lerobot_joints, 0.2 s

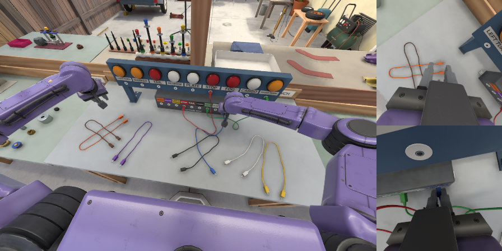R joints 92 36 71 94 -100 -70 91, 619 -142 59, 50 -1 -86, -2 -100 0, 12. L joints 142 84 41 111 -84 -94 95, 512 485 194, 39 32 -86, 64 -77 1, 30. Torso joints 742. Base. Head 7 56. Camera 115 9 626, 56 7 -83, 12 -99 0
{"right_j1.pos": 92.4, "right_j2.pos": 35.6, "right_j3.pos": 71.0, "right_j4.pos": 93.6, "right_j5.pos": -99.7, "right_j6.pos": -70.0, "right_j7.pos": 90.6, "right_grip.pos": 13, "left_j1.pos": 141.8, "left_j2.pos": 83.6, "left_j3.pos": 41.3, "left_j4.pos": 110.7, "left_j5.pos": -83.7, "left_j6.pos": -93.6, "left_j7.pos": 95.3, "left_grip.pos": 32, "t1.pos": 741.8, "forward.pos": 0.0, "left.pos": 0.0, "turn_left.pos": 0.0, "pan.pos": 7.1, "tilt.pos": 56.1}

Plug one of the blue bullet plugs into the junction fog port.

{"right_j1.pos": 91.8, "right_j2.pos": 35.3, "right_j3.pos": 70.8, "right_j4.pos": 92.9, "right_j5.pos": -103.9, "right_j6.pos": -68.1, "right_j7.pos": 91.8, "right_grip.pos": 0, "left_j1.pos": 141.2, "left_j2.pos": 82.5, "left_j3.pos": 41.0, "left_j4.pos": 109.6, "left_j5.pos": -83.6, "left_j6.pos": -92.4, "left_j7.pos": 94.9, "left_grip.pos": 32, "t1.pos": 741.8, "forward.pos": 0.2, "left.pos": 0.0, "turn_left.pos": 0.0, "pan.pos": 7.1, "tilt.pos": 56.1}
